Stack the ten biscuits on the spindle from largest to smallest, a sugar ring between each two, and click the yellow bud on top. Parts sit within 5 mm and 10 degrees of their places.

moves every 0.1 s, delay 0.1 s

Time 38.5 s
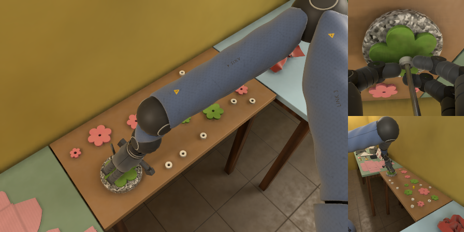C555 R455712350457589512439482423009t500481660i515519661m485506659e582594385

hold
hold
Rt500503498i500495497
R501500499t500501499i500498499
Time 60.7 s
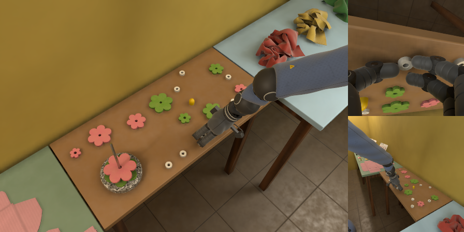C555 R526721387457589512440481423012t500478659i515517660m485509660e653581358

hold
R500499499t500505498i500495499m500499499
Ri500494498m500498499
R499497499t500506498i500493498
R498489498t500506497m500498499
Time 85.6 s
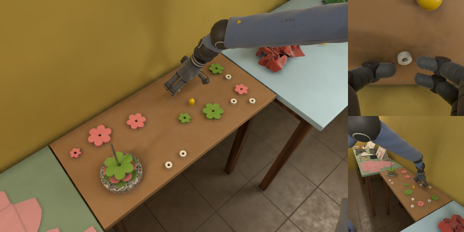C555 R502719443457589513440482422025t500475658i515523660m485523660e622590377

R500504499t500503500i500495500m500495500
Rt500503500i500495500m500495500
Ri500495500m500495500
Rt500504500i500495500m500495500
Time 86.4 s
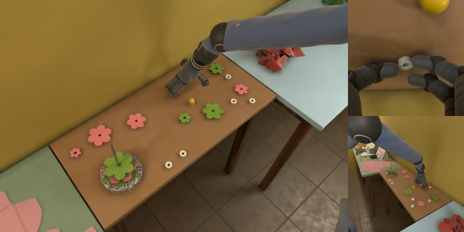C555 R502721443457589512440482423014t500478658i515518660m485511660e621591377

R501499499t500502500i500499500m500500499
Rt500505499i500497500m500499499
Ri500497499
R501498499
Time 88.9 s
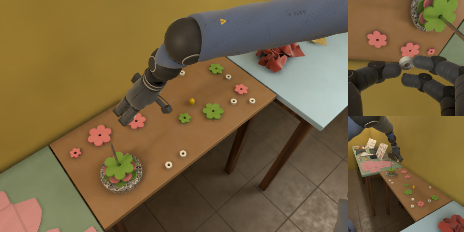C555 R466668371457589513439482423007t500481659i515519661m485503657e608574374

R479476454
R480483456
R484495466
R492508482
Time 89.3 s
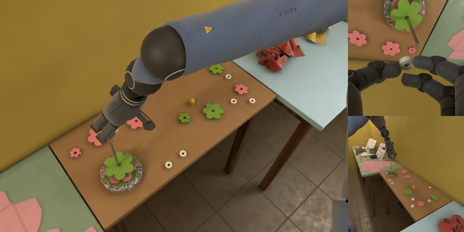C555 R456660352457589513439482423007t500481659i515519661m485503657e594564371

R499512495
Rt500506497m500500501
Rt500504498i500491496m500502502
Rt500503498i500492496m500503502
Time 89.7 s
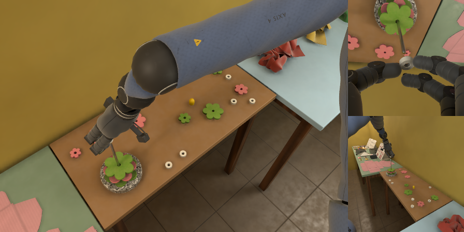C555 R455664350457589512439481423008t500481659i515519661m485504657e593566372

hold
R500502499t500504498
R500507500
R501510500
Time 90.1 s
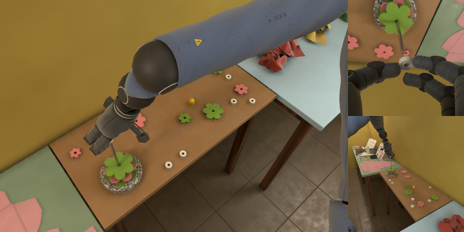C555 R455664350457589512439481423009t500481660i515518661m485506659e593567373

R501509499
R501507498
R501506499
R501506499e500506503
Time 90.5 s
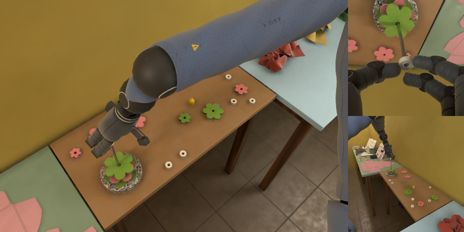C555 R455669350457589512439481423009t500481660i515518661m485506659e592569374

R501506499e500506503
R501507499e499508504
R500510499m500499500e499510506
R500515499t500506497i500492496m500499499e498513507
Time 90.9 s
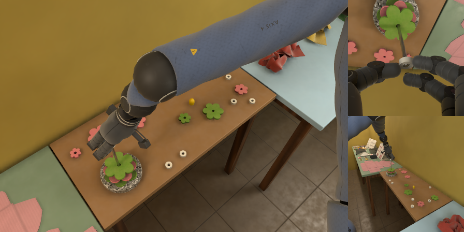C555 R455672350457589512439481423009t500481660i515518661m485506659e591571375

R500521499t500505498i500492497e496515508
R500528499t500506497i500492496
R501533499t500504498i500493497m500501501
R501536499m500501501
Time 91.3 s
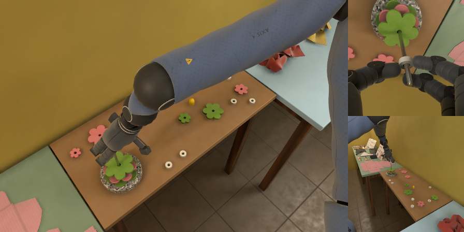C555 R455683350457589512439481423009t500481660i515518661m485505658e588577378

R501535499
R501531498
R501524499t500505498
R501517499t500504498
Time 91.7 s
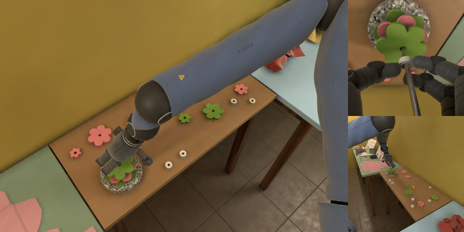C555 R455698350457589512439481423009t500481660i515518661m485506659e584585382

R501511498
R501506498
hold
Rt500504498
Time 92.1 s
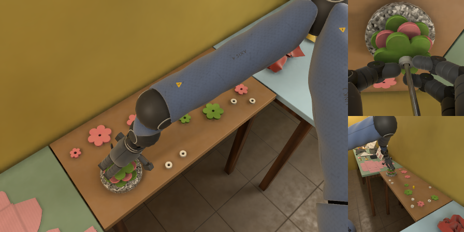C555 R455703350457589512439481423009t500481659i515518661m485506659e584588383

Rt500505497i500492496m500499499
Rt500506497i500491496
Rt500503499i500495498m500499500
R500500499t500500501i500499500m500500501
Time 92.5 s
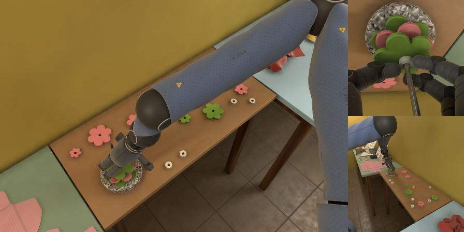C555 R455703350457589513439481423009t500481659i515519661m485506658e584588383

R500501499t500498500i500501500m500502501
Rt500497500i500503500m500504500
R501499499t500495500i500505500m500505500
R501498499t500492500i500508500m500512500
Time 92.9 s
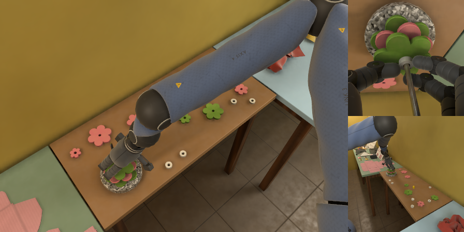C555 R455703350457589512439481423012t500479659i515519660m485508659e584588383

R501492499i500508500m500513501e505498500
R501483499t500495500i500506499m500511501e505493497
R500470499500500500500t500501500i500500499e509487495
R500457498t500503500i500496500e512481492
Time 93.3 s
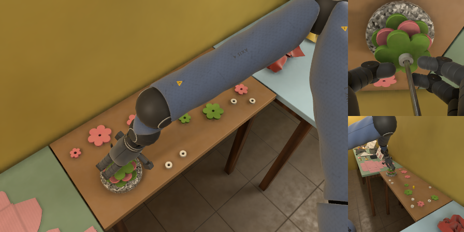C555 R455699350457589512439481423029t500472659i515527660m485520660e585584381

R500448499m500502500e514476489
R501446499m500501500e514475488
R500446499i500498500e514476488
R500449499t500501499e512478488
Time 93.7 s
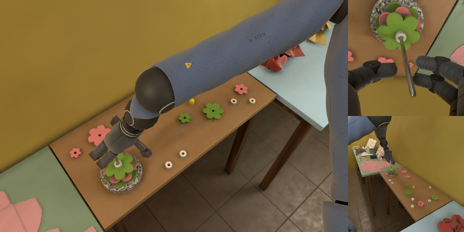C555 R455677350456589512440481423025t500475659i515523660m485522660e591572375

R500457499e509483490
R500468499e507488493
R500482499
hold
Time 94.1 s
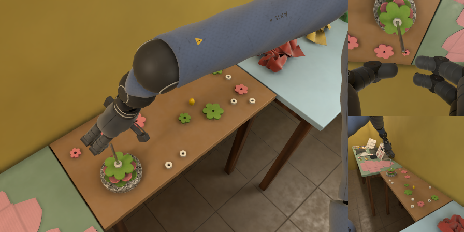C555 R455661350457589512439481423024t500476658i515523660m485522660e594565371

R500497499
R501498499
hold
Rt500497503i500503502m500503503
Rt500484514i500517513m500517513
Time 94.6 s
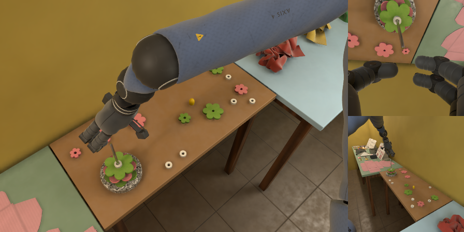C555 R455660350457589512439481423024t500476658i515523660m485522660e594564371

Rt500460521i500542520m500542520
Rt500444516i500556516m500556516
Rt500452507i500550506m500551506
hold
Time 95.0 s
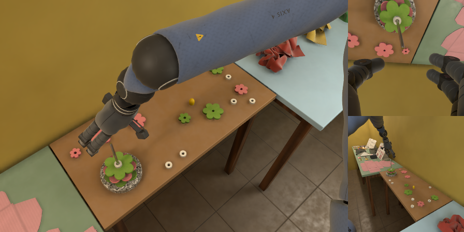C555 R455660350457589512439481423115t500431680i515569681m485569681e594564371

Rt500485497i500514497m500514497
hold
hold
R500489499t500507499i500493500m500492500
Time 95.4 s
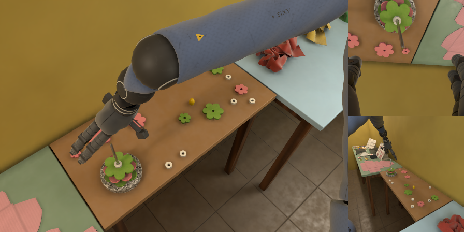C555 R455660350457589512439481423152t500409677i515590678m485590678e594564371

R499480502t500511499i500488500m500488500
R493481511500499498500t500511500i500489500m500489500
R486492521499498495500t500509499i500490499m500490499
R481512527498497492500t500507500i500489500m500489500
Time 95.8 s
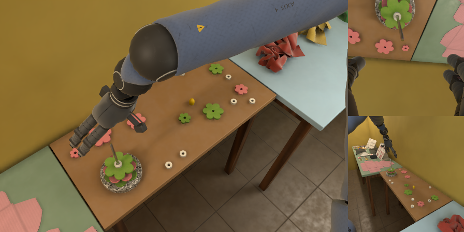C555 R453655353458590511440482422136t500420677i515578678m485578679e591560369

R481530527498496491500t500506500i500489500m500489500
R483539525499496490500t500506500i500488500m500488500e458498499
R485538523499496491500t500506500i500489500m500489500e455492493
R486536521499496491500t500507500i500489500m500489500
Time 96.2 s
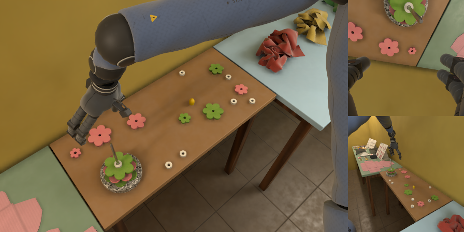C555 R445668365472596506442488419114t500428677i515565678m485565678e573557367

R486537520499496491500t500508500i500488500m500488500
R486538520499496492500t500508500i500495500m500495500
R486538521499496492500t500509500i500495500m500495500
R486537520499496492500t500509500i500497500m500497500
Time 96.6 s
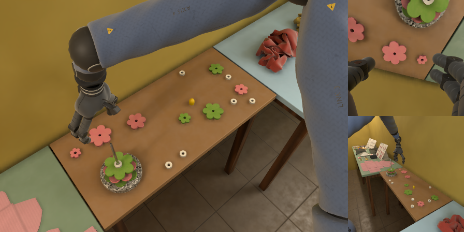C555 R438686375485599502446494416094t500437677i515554678m485554678e552559365

R486537519499497491500t500509500e445512491
R487538518499497492500t500500499i500497500m500497500e446515491
R489539515500497494500t500501500i500499500m500499500e456523497
R493537511500498497500t500501500i500498500m500498500e468526502
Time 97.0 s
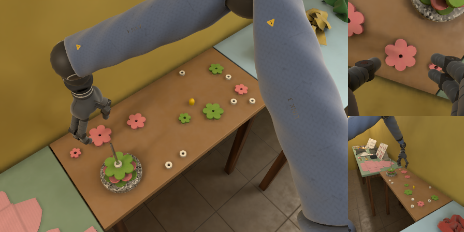C555 R433703383498600500450499413084t500444677i515551678m485551678e530565362

R497527506t500508500i500495500m500495500
R500516502t500504500i500499500m500499500
R501505499i500501500m500501500
Rt500499500
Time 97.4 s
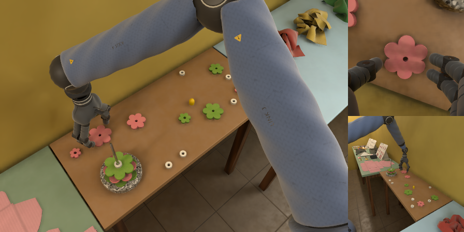C555 R431714386500600499451500413077t500449677i515548678m485548678e526570363

hold
R501499499
hold
hold
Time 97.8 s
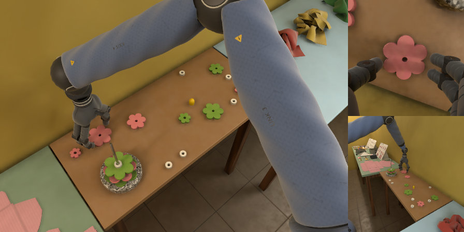C555 R431714386500600500451500413079t500448677i515550678m485550678e526570363

hold
R501498500
hold
hold
hold
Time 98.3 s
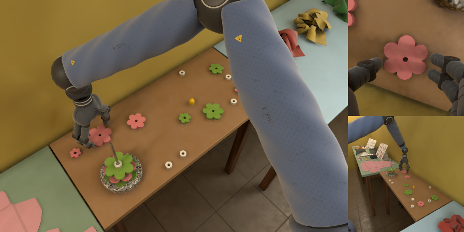C555 R431714386500600500451500413080t500448677i515550678m485550678e526570363

R503502497t500507500i500493500m500493500
R504505496500501500500t500512500i500488500m500488500
Rt500512500i500488500m500488500
Rt500512500i500488500m500488500
Rt500512500i500501500m500501500
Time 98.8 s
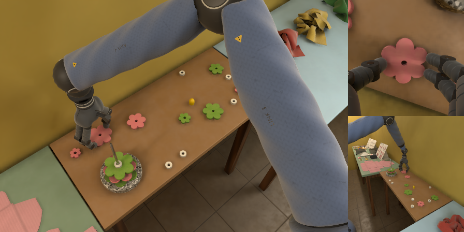C555 R432716385500600499450499413061t500458677i515541678m485541678e526571364

Rt500505499i500496499m500496499
Rt500506498i500495499m500495499
Rt500505498m500492499
Rt500506498i500493499
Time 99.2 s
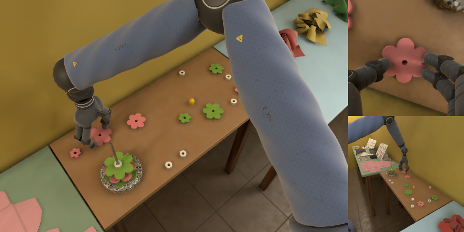C555 R432716385500600499450499413055t500462677i515539678m485539678e527571364

Rt500508498i500493499m500493499
R502499500i500492499m500492499
R502497499t500509498
R502489499t500510498i500491499m500491499
R501478498
R503464494501501500500
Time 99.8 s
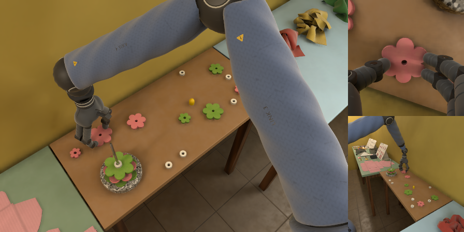C555 R432713386500600499450499413054t500462676i515538678m485538678e528569363

R506456490501503500500
R509451487500506500500
R510450485500508499500
R511451483500508499500
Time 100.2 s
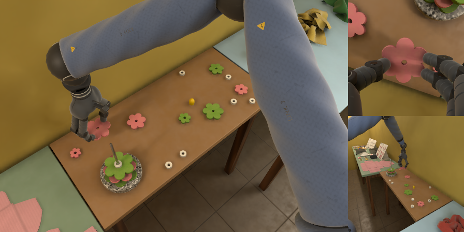C555 R435695381499600500445499416054t500462676i515538678m485538678e537559361

R511451481500508499500
R512451481500509499500
R512452480500509499500
R515455475499509499500
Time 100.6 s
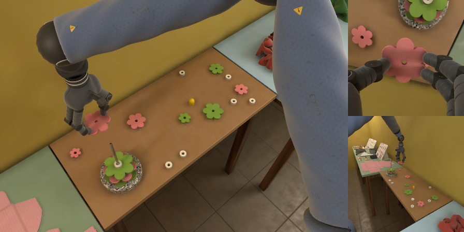C555 R439674374499600501435500424054t500462676i515538678m485538678e547550357

R519459471499509499500
R522467466500508499500
R525476462500508499500
R525488460499506499500
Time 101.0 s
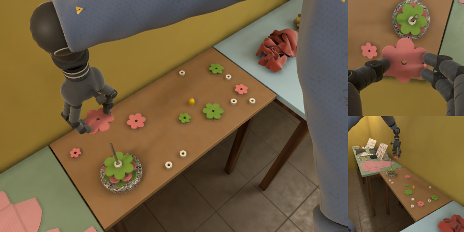C555 R447659361499600501426500433054t500462676i515538678m485538678e558544355

R524499464499504499500e515500502
R515508476
R507512488499501499500
R502509495
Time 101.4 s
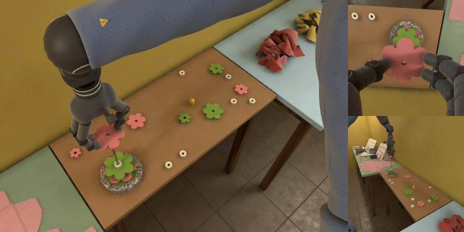C555 R455660349499600501422500437053t500462676i515537678m485538678e563544356

hold
hold
R502497498
hold
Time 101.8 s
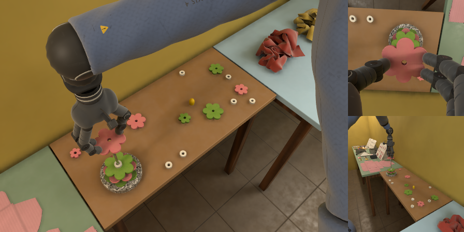C555 R456662348500600500422500437053t500462676i515537678m485538678e563545356

hold
R500502499
R501505498
R501507498
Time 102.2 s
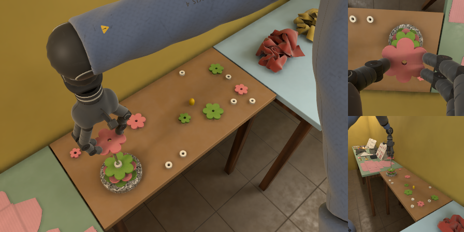C555 R456663348500600500422500437053t500462676i515537678m485537678e562545357

R501506499
R501505499
R501506499
R501508499
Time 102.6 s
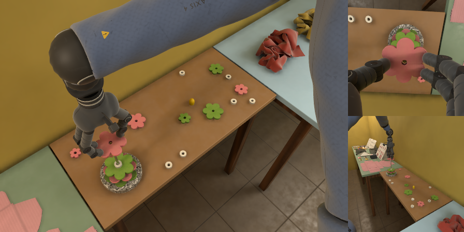C555 R456666348500600500422500437053t500462676i515537678m485537678e561547358

R501510499
R501515498
R501521498
R501528499
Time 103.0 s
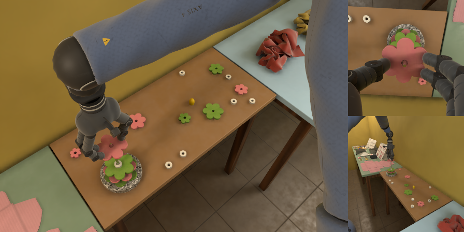C555 R456672348500600500422500437053t500462676i515537678m485537678e559550360

R501533499
R501534499
R501532499
R501525498
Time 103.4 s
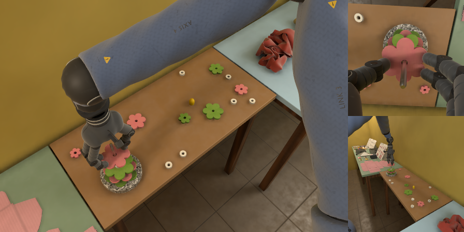C555 R456687348501600500422500437053t500462677i515537678m485538678e555557364

R501519498
R502513499
R501508499
R501503498
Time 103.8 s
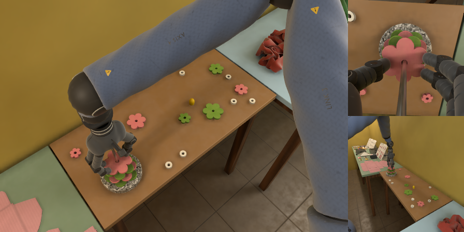C555 R456695348500600500422500437053t500462677i515537678m485538678e553560366

hold
R501498499
hold
Rt500511497i500492498m500492498
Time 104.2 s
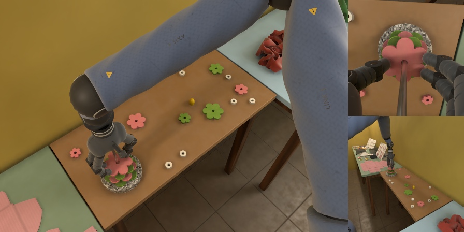C555 R456696348500600500422500437053t500462677i515537678m485538678e553560366

R501499499t500506498i500496498m500495498
R501500499t500498499i500503499m500502499
Rt500492500i500507500m500507500
Rt500491500i500508500m500508500
R501498499t500491501i500507501m500508501
